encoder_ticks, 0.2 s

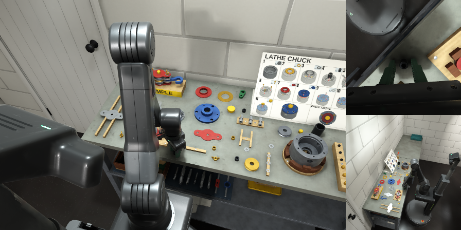R joints -12 37 125 1 18 53, 352 -3 16, 0 0 -100, 66 76 0, 33. Torso joints 502. Base. Camera -203 -214 921, 63 23 -75, 28 -96 -7
1909,2466,3467,2056,2257,2646,33,502,0,0,2048

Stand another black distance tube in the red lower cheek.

1905,2466,3467,2041,2261,2664,9,502,0,0,2048
